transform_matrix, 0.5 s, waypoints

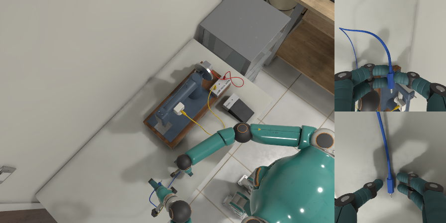R 454 200 816, -1 0 -100, 100 -10 -1, 24, tips 0 -22 145, 12 19 146, -12 20 146. L 468 356 1150, 56 -2 -83, 83 -2 56, 6, tips 0 13 129, 12 -10 130, -12 -10 130. Base. Camera 355 323 2295, 24 -20 -95, -75 -66 -6
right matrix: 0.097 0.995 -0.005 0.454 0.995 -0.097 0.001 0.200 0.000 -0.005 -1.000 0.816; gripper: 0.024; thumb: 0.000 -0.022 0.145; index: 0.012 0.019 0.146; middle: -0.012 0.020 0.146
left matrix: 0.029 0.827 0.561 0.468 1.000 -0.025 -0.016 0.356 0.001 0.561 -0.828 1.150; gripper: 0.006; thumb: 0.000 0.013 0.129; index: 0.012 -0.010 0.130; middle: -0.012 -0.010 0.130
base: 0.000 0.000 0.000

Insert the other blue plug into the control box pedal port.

right matrix: 0.096 0.995 -0.004 0.454 0.995 -0.096 0.003 0.199 0.002 -0.004 -1.000 0.813; gripper: 0.000; thumb: 0.000 -0.014 0.146; index: 0.012 0.012 0.146; middle: -0.012 0.013 0.146
left matrix: 0.030 0.827 0.561 0.469 1.000 -0.025 -0.016 0.356 0.001 0.561 -0.828 1.151; gripper: 0.000; thumb: 0.000 0.004 0.124; index: 0.012 -0.003 0.127; middle: -0.012 -0.002 0.126
